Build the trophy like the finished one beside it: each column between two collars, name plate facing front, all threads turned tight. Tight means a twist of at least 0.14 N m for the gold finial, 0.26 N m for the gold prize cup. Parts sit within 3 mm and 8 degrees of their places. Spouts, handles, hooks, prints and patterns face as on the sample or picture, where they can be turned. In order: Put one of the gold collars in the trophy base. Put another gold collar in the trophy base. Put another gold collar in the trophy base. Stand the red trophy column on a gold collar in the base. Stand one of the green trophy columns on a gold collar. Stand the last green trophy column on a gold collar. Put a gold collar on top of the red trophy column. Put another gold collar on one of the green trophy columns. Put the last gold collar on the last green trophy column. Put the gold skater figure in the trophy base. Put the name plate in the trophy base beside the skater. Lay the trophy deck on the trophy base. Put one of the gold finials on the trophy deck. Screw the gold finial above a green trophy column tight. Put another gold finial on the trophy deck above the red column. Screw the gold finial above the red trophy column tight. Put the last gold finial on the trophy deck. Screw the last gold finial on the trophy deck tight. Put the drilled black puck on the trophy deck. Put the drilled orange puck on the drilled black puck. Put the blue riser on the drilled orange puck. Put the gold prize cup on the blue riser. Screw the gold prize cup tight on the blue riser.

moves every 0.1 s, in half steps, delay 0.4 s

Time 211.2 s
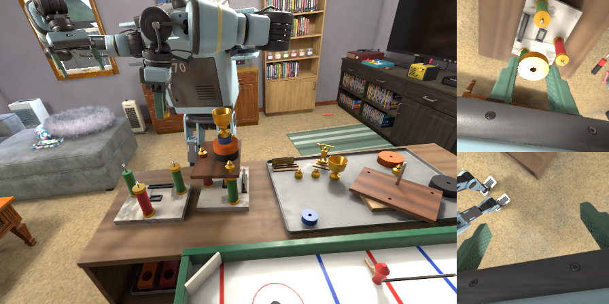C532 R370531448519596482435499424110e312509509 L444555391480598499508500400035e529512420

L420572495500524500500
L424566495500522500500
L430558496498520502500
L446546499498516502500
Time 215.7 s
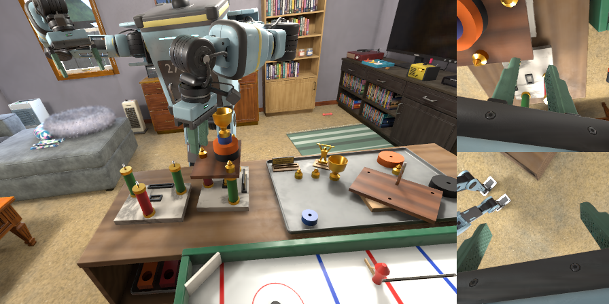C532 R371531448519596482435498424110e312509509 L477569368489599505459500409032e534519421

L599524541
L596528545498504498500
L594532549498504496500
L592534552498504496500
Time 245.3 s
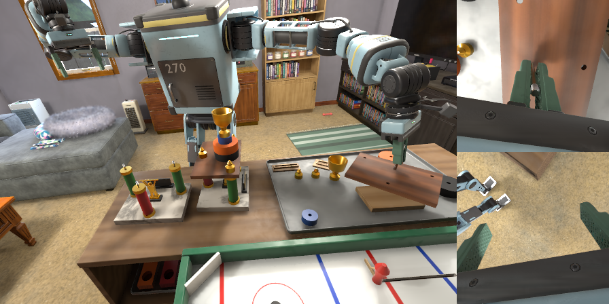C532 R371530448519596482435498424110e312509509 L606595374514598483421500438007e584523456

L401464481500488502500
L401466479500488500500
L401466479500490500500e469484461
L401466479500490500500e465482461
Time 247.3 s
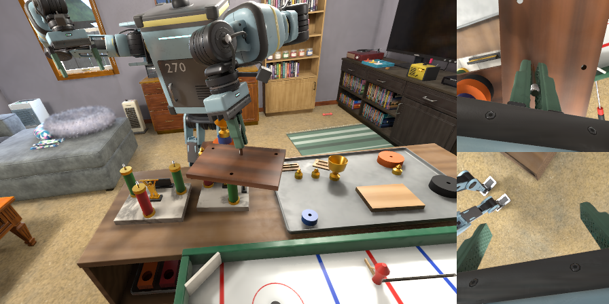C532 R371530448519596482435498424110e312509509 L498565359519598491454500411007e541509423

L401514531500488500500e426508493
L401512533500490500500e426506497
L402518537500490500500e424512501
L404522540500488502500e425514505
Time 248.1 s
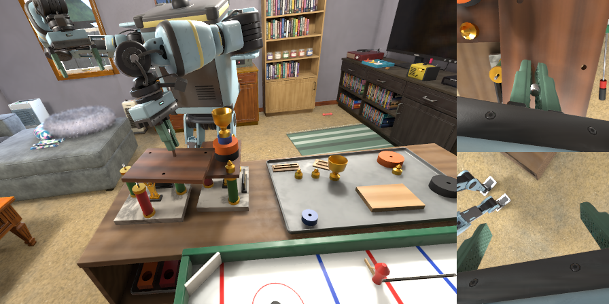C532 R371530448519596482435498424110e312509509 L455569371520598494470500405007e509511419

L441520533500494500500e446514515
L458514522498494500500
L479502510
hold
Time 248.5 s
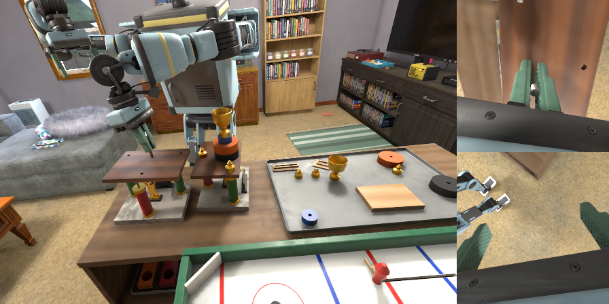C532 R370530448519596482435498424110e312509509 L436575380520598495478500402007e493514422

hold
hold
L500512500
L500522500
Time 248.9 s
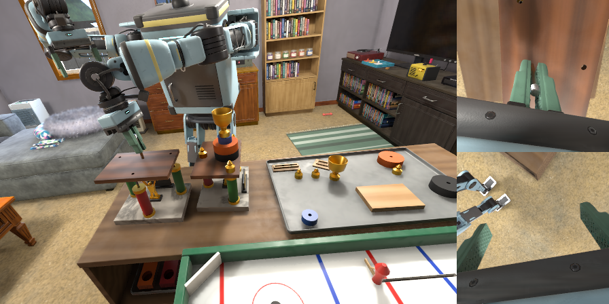C532 R370530448519596482435498424110e312509509 L428577384521598496481499402007e484517424

L500526500
L500518500
L500518500
L500518500
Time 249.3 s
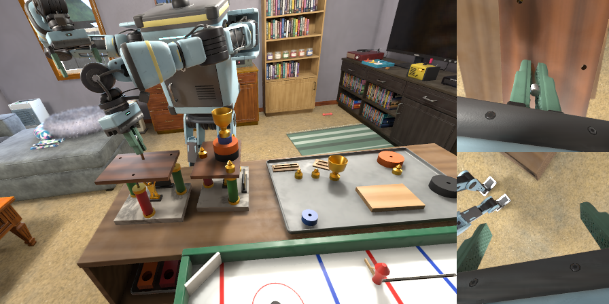C532 R371530448519596482435498424110e312509509 L428579384521598496481500402007e484517424

hold
hold
L500498500
hold
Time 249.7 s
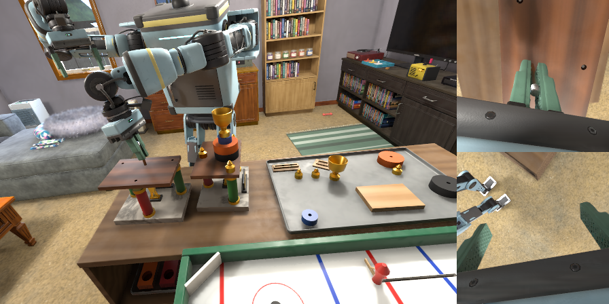C532 R371530448519596482435498424110e312509509 L428584384521598496481500402007e484520424

hold
L500504500
L500510500
L500508500
L500504500500500498513
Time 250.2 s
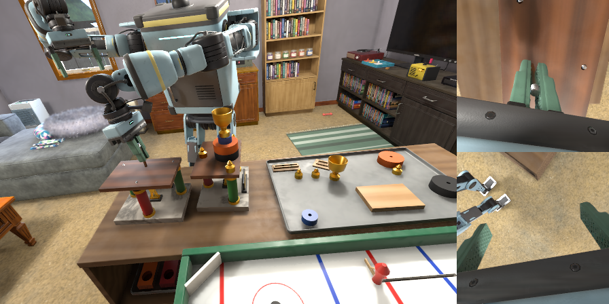C532 R371530448519596482435498424110e312509509 L428585384521598496481499402007e484521425

hold
L500502500500500500500
hold
L500496500
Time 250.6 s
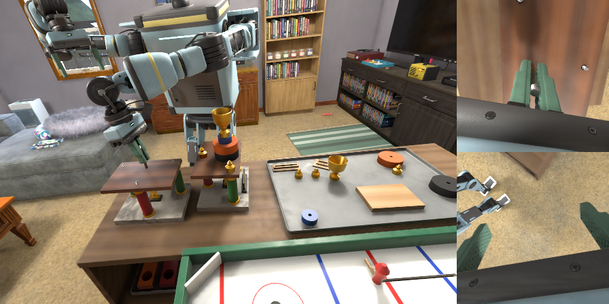C532 R371530448519596482435498424110e312509509 L428586384521598496481500402007e483522425

L500478500500494500500
L500456500500488502500
L500428502500482502500
L502408500500476502500e506448499
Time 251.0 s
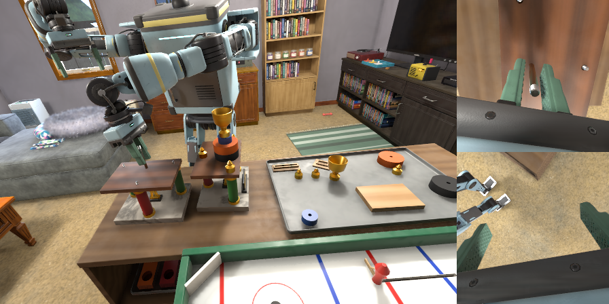C532 R371530448519596482435498424110e312509509 L428586384521598496481500402020e483522425

L512400495500468504500e512444497
L529402489502464504500e525448494
L554420477502464504500
L575444467500466504500
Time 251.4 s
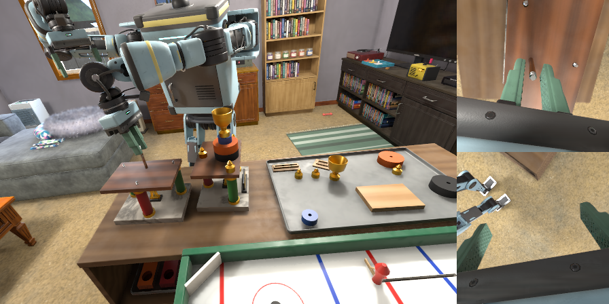C532 R371530448519596482435498424110e312509509 L428575385520598498491500400020e484518424

L590462462500466504500
L598476461500468502521
L602488463500468502500e583492489
L603494467498466502500e585492494
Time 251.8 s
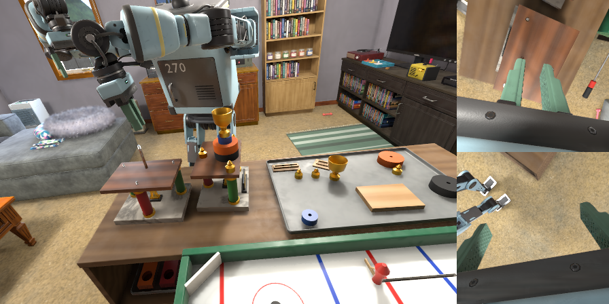C532 R370531448519596482435499424110e312509509 L437556381517599503517500401020e489507423

L605500473498464504500
L604506477498464504500
L604516485500464504500
L603520491498464504500
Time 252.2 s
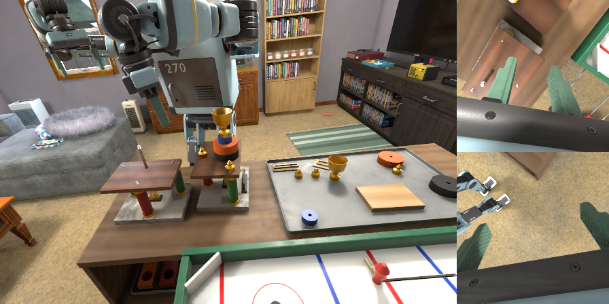C532 R370531448519596482435498424110e311509509 L458552373513599506541500409041e506504420

L600528499498464502500e593512518
L598538507498462502500e590512524
L595544515498462502500
L593550520496464502500
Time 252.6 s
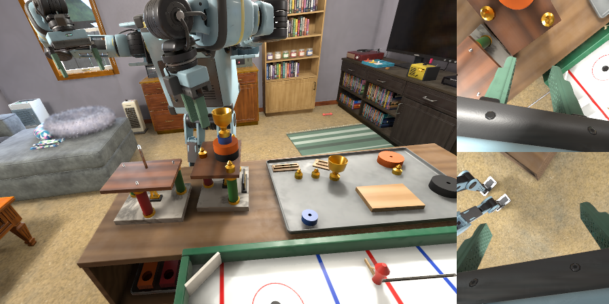C532 R371530448519596482435498424110e312509509 L480553369508599507564500423041e526506420

L586558528498464502500
L581562533498464502500
L577566539496466502500
L572570545496468502500
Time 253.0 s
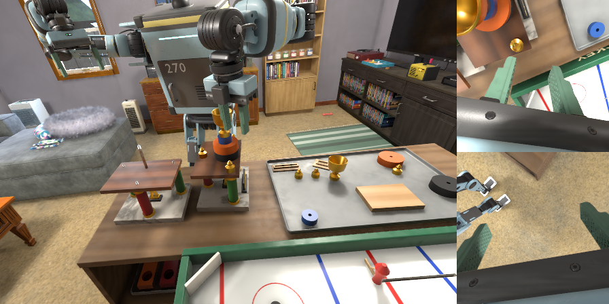C532 R371530448519596481435498424110e312509509 L501562371505600507583500444041e546509425

L568570546498470502500
L566572548498470502500e557516553
L564574548498470500500
L564574548496470500500
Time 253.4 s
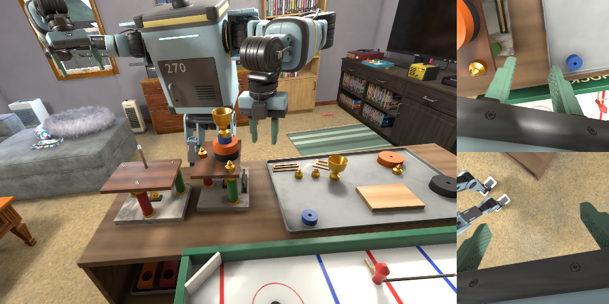C532 R371530448519596482435498424110e312509509 L519576378502600505594500467041e564516434

L564574550496470500500
L564572550496470500500
L560572546498470500500
L551570539498472500500
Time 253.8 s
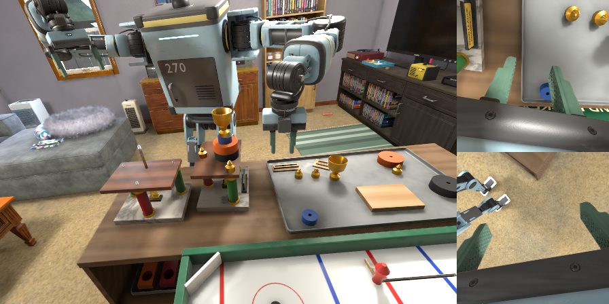C532 R371530448519596482435498424110e312509509 L533592388501600503599500489041e576520446

L534560525498478500500
L515546511498486500500
L506526503498492500500
hold
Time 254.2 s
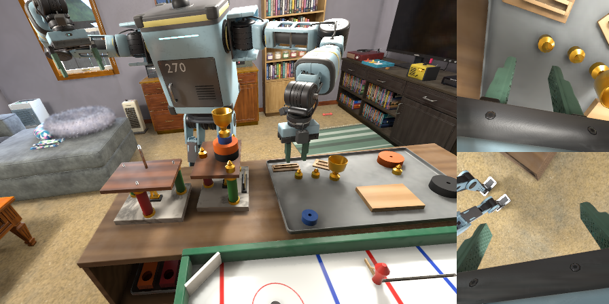C532 R371530448519596482435498424110e312509509 L546607399500600501599500512041e585524457

hold
hold
L500518500
L500540500
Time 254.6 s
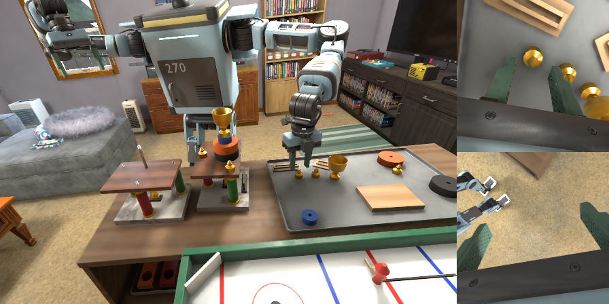C532 R371530448519596482435498424110e312509509 L550616401500600500598500521041e586526460

L500548500
L500540500
L500524500e493502489
L498510500
hold
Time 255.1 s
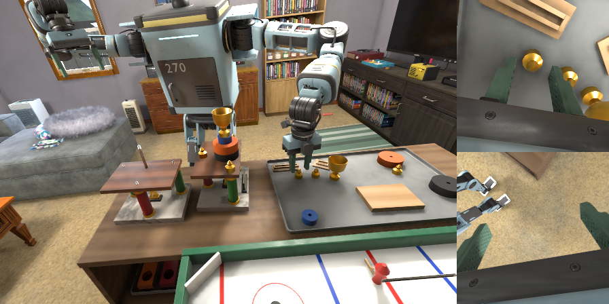C532 R371530448519596482435498424110e312509509 L550620401500600500598500521041e585527459

hold
L502500500500500500483
hold
L500502500
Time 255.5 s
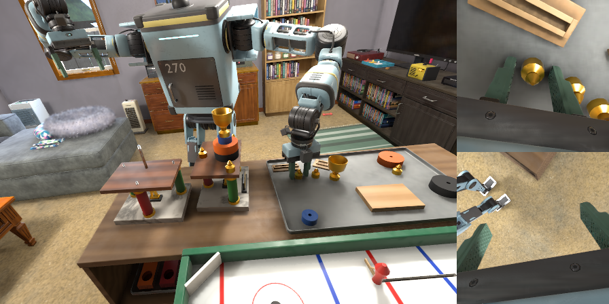C532 R371530448519596482435498424110e312509509 L550625401500600499598500521041e584528456

hold
hold
hold
L500482500
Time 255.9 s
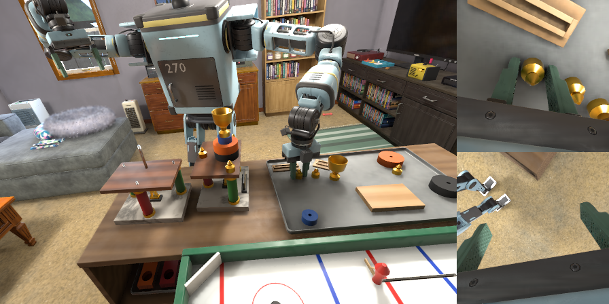C532 R371530448519596482435498424110e312509509 L550625401500600499598500521026e584528456

L498460500
L495432493500498500500
L489418489500496500500
L478412476500490500500
L463416463502484500500
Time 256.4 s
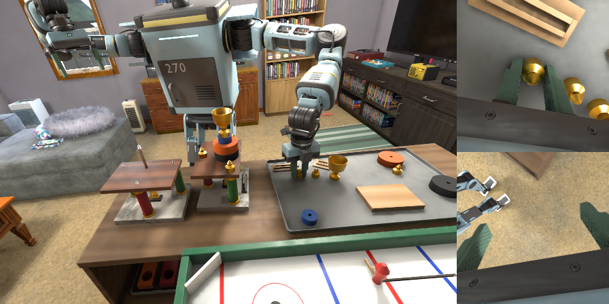C532 R371531448519596482435498424110e312509509 L550624401500600500598500521026e584528457

L450422449502480500500
L445432443500478500500
L441436442500476500500e459484444
L441436444500476500500e455480444
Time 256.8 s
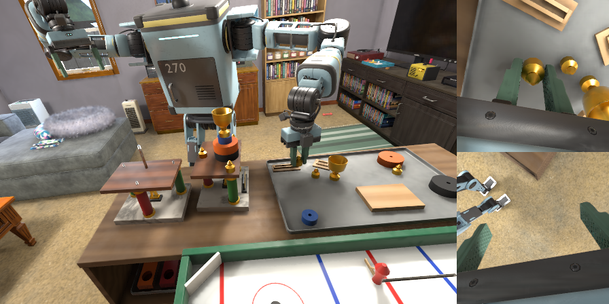C532 R371530448519596482435498424110e312509509 L547608399500600499597500525026e586524459

L437436444500474500500e451482445
L432440448500472500500e445484447
L426444453500472500500e440482448
L421446459498472500500e438480450
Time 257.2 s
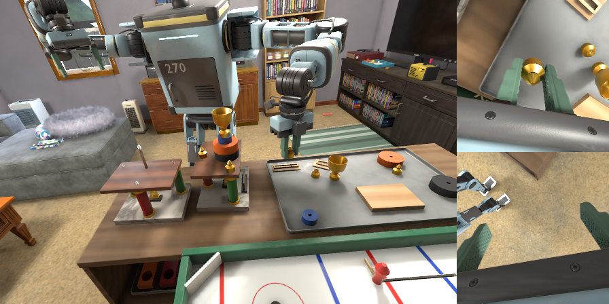C532 R371530448519596482435498424110e312509509 L536593387500600500592500540026e579521449

L415454466500468500500
L410456474500466500500
L403464483500466500500
L400474493498468500500
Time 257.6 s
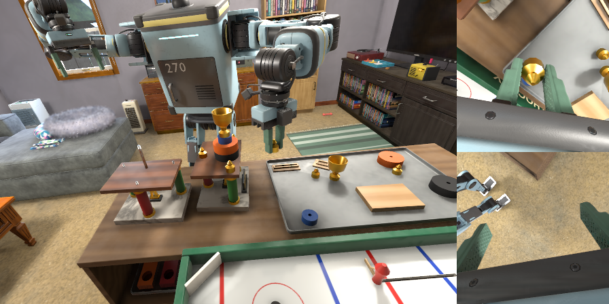C532 R371530448519596481435498424110e312509509 L521579376500600500582500558026e567517437

L397484503498468500500e434488470
L396492513500466500500e434490474
L400502523500468500500e438496478
L401508529500470502500e441500483
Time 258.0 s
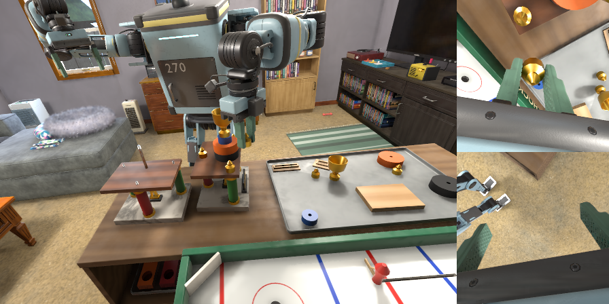C532 R371530448519596482435498424110e312509509 L502570370500600500565500576026e553514428

L404516538500470502500
L408520542500472500500
L412524546500474500500
L415532547500476500500
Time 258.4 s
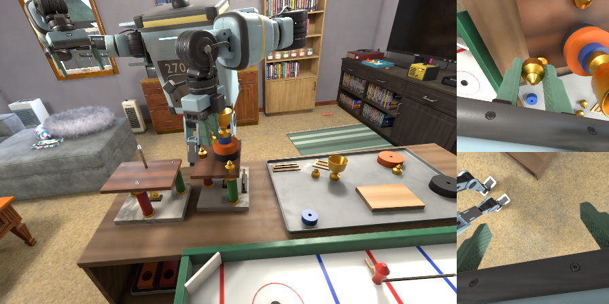C532 R370530448519596482435498424110e312509509 L480568372500600500545500589026e539513422

L430548542500480500500
L449558532500484500500e462524497
L472556518e478522500
L489542507e490518501
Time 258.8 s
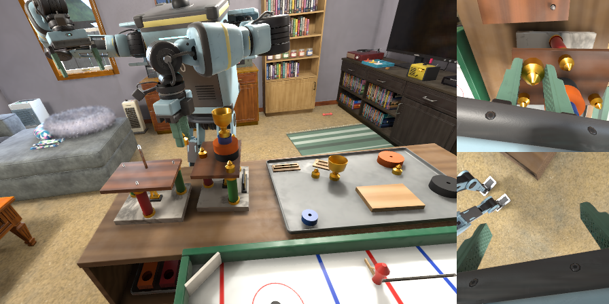C532 R371530448519596482435498424110e312509509 L459572381500600500526500597026e526515419

L498524502
L500510500
hold
hold
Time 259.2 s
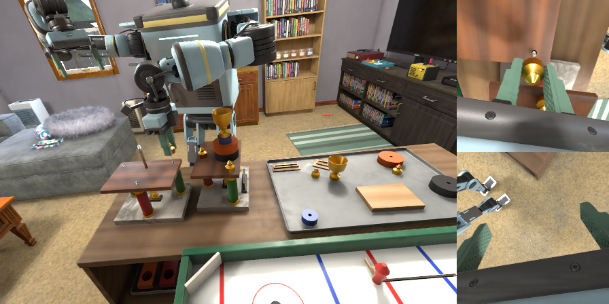C532 R370530448519596482435498424110e312509509 L448583388500600500514500599026e518520419

L500512500
L502522500
L502526500
L500520500
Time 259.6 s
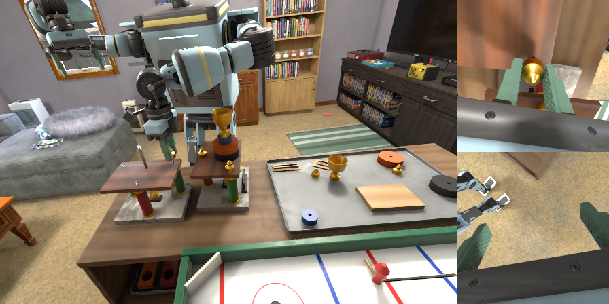C532 R371530448519596482435498424110e312509509 L448586388500600500514500599026e517521419

hold
L500502500500504500500
L500502500500522500500
L500502500500546500500
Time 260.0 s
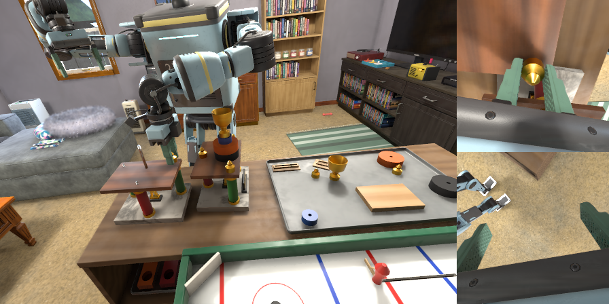C532 R371530448519596482435498424110e312509509 L448591388500600500514500599026e517523419

L500502500500574500500
L500502500500598500500e500496498
L500502500500608500500
L500502500500610500500
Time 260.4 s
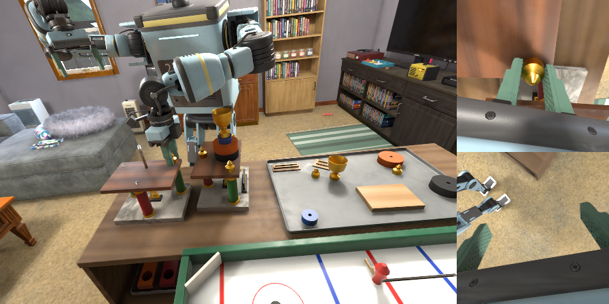C532 R371530448519596482435498424110e312509509 L448591388500600500525500597026e517524419

L500502500500610500500e498496500
L500502500500610500500
L500502500500608500500
L500502500500608500500e498500500
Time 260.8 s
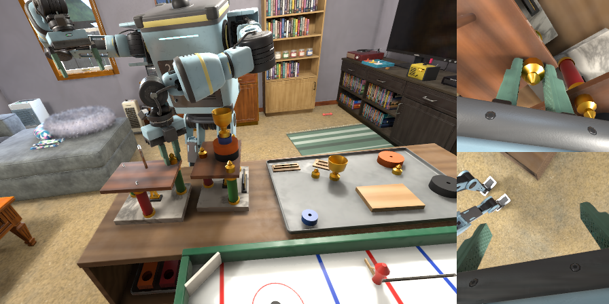C532 R371530448519596482435498424110e312509509 L448591388500600500582500557026e517524419

L500502500500610500500
L500502500500610500500
L498502500500610500500e498498498
L498502500500610500500
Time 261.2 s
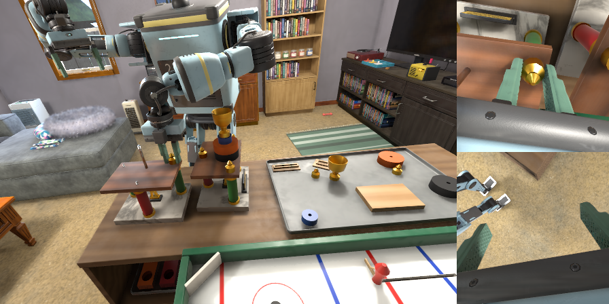C532 R371530448519596482435498424110e312509509 L448591388500600499598500480026e517523419

L498502500500610500500
L500502500500608500500e500498500
L500502500500608500500
L500502500500608500500
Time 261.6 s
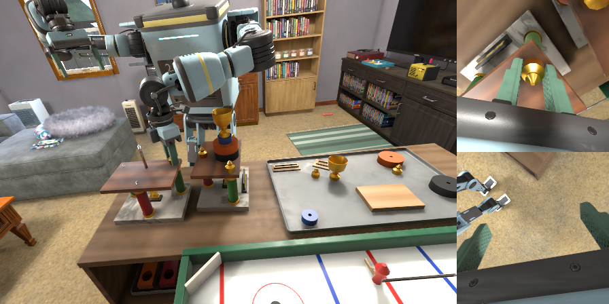C532 R371530448519596482435498424110e312509509 L448591388500600499553500415026e517523419

L500502500500610500500e498498500
L500502500500610500500
L500502500500610500500
L500502500500608500500e500500500
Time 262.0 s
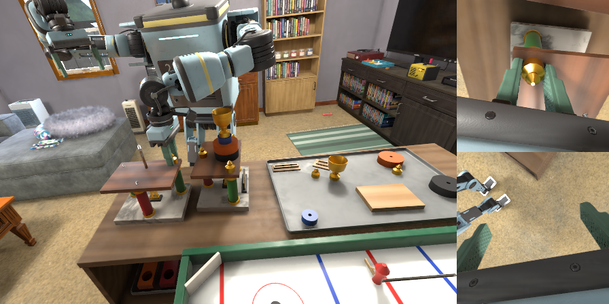C532 R371530448519596482435498424110e312509509 L447591388500600500476500403026e517523419

L500502500500608500500
L500502500500610500500
L500502500500610500500e500498500
L500502500500610500500
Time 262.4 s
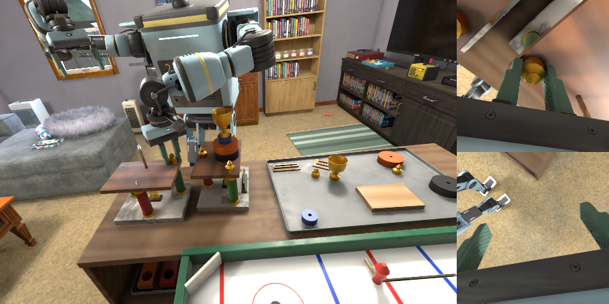C532 R371530448519596482435498424110e312509509 L448591388500600500413500451026e517523419

L500502500500608500500
L500502500500606500500e500498500
L500502500500588500500
L500502500500562500500
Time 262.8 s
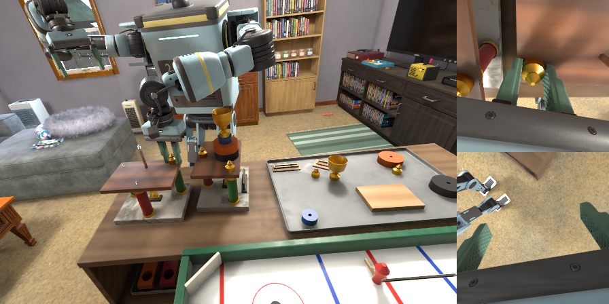C532 R371530448519596482435498424110e312509509 L448591388500600500404500529026e517523419

L500502500500534500500
hold
hold
hold
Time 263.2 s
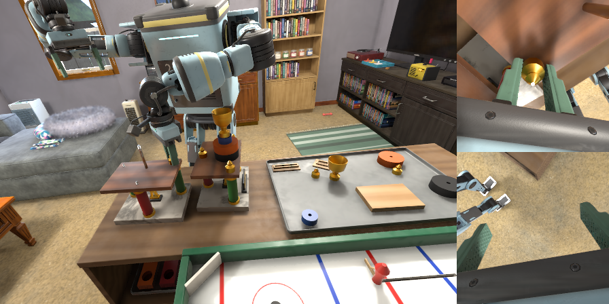C532 R371530448519596482435498424110e312509509 L448591388500600500445500584026e517522419

L500502500500498500511
hold
L500502500
L500500500500500500500
L500500500500488500500
